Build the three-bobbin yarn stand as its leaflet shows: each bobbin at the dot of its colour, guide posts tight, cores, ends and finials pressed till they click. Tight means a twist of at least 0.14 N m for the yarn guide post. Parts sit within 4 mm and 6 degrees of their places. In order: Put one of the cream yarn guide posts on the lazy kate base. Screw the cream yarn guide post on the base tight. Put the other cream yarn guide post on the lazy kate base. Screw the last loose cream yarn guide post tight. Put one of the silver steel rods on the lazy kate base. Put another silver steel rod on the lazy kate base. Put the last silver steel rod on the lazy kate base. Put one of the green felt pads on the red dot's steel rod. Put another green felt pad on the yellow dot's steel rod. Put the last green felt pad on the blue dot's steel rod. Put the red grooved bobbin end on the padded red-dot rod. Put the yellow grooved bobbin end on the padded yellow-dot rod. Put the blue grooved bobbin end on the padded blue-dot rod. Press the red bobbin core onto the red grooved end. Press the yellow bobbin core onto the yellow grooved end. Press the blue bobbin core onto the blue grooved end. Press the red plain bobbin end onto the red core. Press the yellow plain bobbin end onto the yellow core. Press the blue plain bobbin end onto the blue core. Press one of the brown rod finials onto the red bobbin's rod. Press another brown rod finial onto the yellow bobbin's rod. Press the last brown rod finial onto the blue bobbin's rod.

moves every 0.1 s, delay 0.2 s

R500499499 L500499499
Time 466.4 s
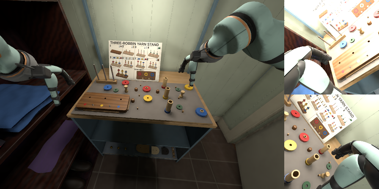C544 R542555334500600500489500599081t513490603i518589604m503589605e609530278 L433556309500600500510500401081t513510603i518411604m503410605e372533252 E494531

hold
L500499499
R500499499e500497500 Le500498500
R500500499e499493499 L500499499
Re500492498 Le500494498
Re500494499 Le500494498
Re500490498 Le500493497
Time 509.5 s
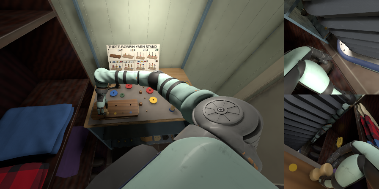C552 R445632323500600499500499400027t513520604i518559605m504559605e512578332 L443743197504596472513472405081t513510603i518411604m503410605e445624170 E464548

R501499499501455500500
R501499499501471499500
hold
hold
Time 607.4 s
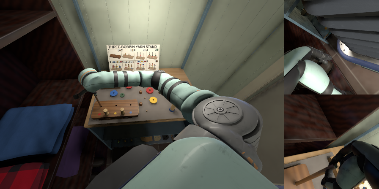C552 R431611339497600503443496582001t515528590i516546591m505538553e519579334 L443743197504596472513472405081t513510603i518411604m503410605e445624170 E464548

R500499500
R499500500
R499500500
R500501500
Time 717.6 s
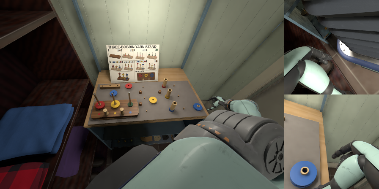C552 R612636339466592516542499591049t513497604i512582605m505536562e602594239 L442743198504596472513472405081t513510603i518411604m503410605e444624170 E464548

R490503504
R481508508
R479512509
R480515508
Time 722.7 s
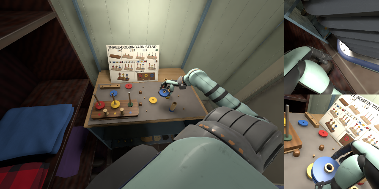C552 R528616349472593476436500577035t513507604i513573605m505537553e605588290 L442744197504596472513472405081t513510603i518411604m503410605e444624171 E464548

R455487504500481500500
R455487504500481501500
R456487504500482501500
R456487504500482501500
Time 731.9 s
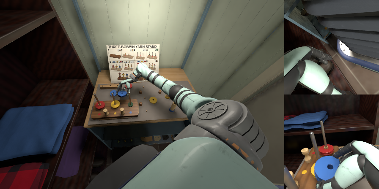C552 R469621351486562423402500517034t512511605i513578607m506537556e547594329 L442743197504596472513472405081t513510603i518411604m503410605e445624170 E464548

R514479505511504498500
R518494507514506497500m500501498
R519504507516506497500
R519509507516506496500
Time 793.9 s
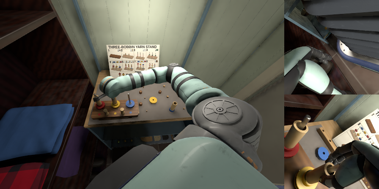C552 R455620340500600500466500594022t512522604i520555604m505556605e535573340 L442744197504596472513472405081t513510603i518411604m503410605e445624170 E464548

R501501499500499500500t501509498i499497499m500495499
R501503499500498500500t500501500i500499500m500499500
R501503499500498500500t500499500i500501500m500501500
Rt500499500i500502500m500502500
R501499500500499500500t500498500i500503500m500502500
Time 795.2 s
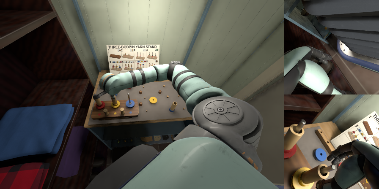C552 R458613341500600500466500594045t512510605i520568605m505568605e539568341 L443744197504596472513472405081t513510603i518411604m503410605e445624170 E464548

R544485520500497500500
R546492518500497500500
R547498514500497499500
R547503511500496499500
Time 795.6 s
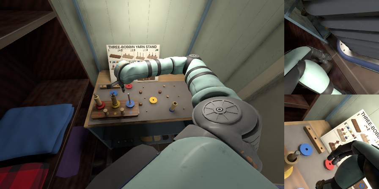C552 R475606349500600500462499592046t512510605i520568605m505568605e561561340 L442744197504596472513472405081t513510603i518411604m503410605e445624170 E464548

R548507508500496500500
R549508505500497500500
R549508502500497499500
R548509499500497499500
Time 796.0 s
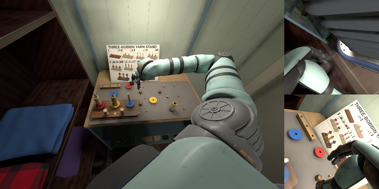C552 R499609354500600501456499590046t512510605i520568605m505568605e584552329 L442744197504596472513472405081t513510603i518411604m503410605e445624170 E464548

R547509497499497500500
R547508495499497500500
R547508492500497500500
R547508490500497500500
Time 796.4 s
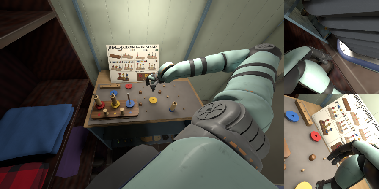C552 R518613354500600501452500588046t512510605i520568605m505568605e596535316 L442744197504596472513472405081t513510603i518411604m503410605e445624170 E464548

R546508488500497500500
R545507486499497500500
R543507485499496500500
R538506485
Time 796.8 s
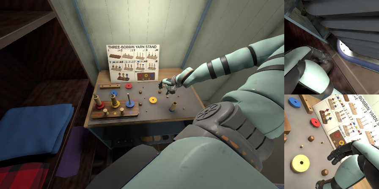C552 R540617349500600501448499585046t512510605i520568605m505568605e597518305 L442744197504596472513472405081t513510603i518411604m503410605e445624170 E464548

R532505486500498499500
R526504489500498499500
R520503491500498499500
R511502494
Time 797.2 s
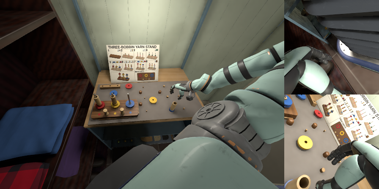C552 R555620343500600501444499583046t512510605i520568605m505568605e600515296 L442744197504596472513472405081t513510603i518411604m503410605e444624170 E464548

hold
hold
hold
hold
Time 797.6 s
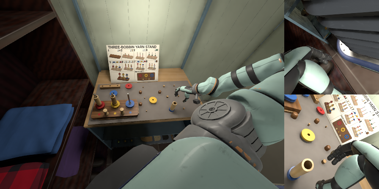C552 R560621341500600501443500582046t512510605i520568605m505568605e601516294 L442744197504596472513472405081t513510603i518411604m503410605e444624171 E464548

hold
R498499500
hold
R498498500
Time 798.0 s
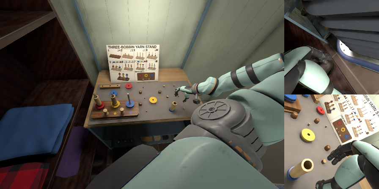C552 R559621341500600501443500582046t512510605i520568605m505568605e601516294 L442744197504596472513472405081t513510603i518411604m503410605e444624170 E464548

hold
hold
R491505494
R484512488
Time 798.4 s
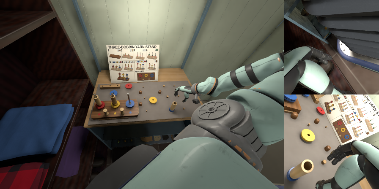C552 R559621341500600501443500582046t512510605i520568605m505568605e601516294 L442744197504596472513472405081t513510603i518411604m503410605e444624170 E464548

R485516490
R489518494
R494517496
R498513498
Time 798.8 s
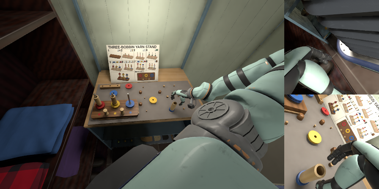C552 R554628337500600501443500582046t512510605i520568605m505568605e601522301 L442744197504596472513472405081t513510603i518411604m503410605e445624170 E464548

R499506499
hold
hold
Rt500504500i500497500m500497500
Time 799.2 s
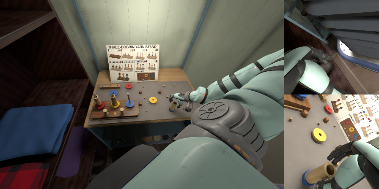C552 R553632337500600501443500582046t512510605i520568605m505568605e601525304 L442744197504596472513472405081t513510603i518411604m503410605e445624170 E464548

Rt500506500i500495500m500495500
Rt500506500i500495500m500495500
Rt500505500i500495500m500495500
Rt500504500i500495500m500495500
Rt500504500i500495500m500495500
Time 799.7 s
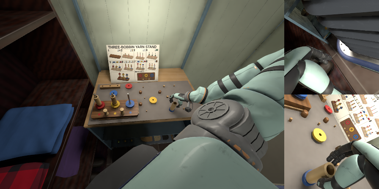C552 R553632337500600501443500582034t513516605i520563605m505563605e601525304 L442744197504596472513472405081t513510603i518411604m503410605e444624170 E464548

Rt500504500i500495500m500495500
Rt500505500i500495500m500495500
Rt500505500i500495500m500495500
Rt500500499m500501500
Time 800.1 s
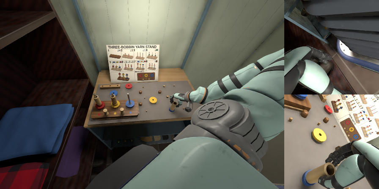C552 R553632337500600501443500582025t513520605i520557605m505557605e601525304 L442744197504596472513472405081t513510603i518411604m503410605e445624170 E464548

Rt500507498i500497499m500497499
Rt501514496i499495498m500494497
Rt502516496i499495498m500493497
Rt501512498m500494498
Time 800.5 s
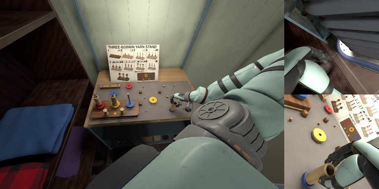C552 R553632337500600501443500582023t512521604i520555605m505557605e601525304 L442744197504596472513472405081t513510603i518411604m503410605e445624170 E464548

hold
hold
hold
R500495500
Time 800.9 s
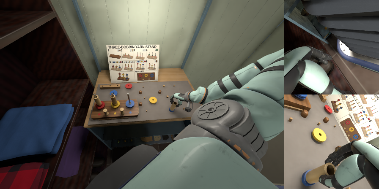C552 R553632337500600501443500582022t513521605i520555605m505557605e601525304 L442744197504596472513472405081t513510603i518411604m503410605e445624170 E464548

R500490500
R499480500
R497471502
R488468513500502500500
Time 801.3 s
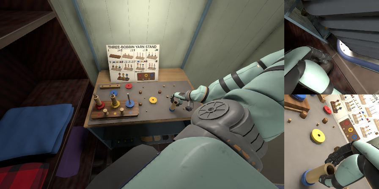C552 R553628337501600501443500582022t513521605i520555605m505557605e601521301 L442744197504596472513472405081t513510603i518411604m503410605e444624170 E464548

R478470526500504500500t501512497
R471478535500506500500
R466485540500507501500
R464486540500507501500t501514496m500493497
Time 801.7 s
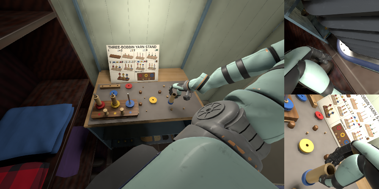C552 R546616347501600500448500585022t513521605i520555605m505557605e597516302 L442744198504596472513472405081t513510603i518411604m503410605e445624171 E464548

R462484536501508500500t501515495i499494498m500492497
R459481531501509500500t501516495i499493498
R456479525501510501500m499491497
R454477516501510500500e485542531
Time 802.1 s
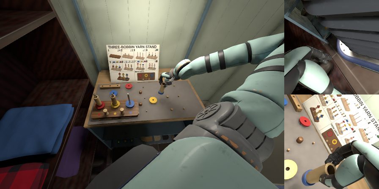C552 R529610363501600500458501591021t513522604i520555605m506557605e596529313 L442744197504596472513472405081t513510603i518411604m503410605e444624170 E464548

R453475506501511500500
R454475491501511500500
R457476478501510500500
R463478468501509500500
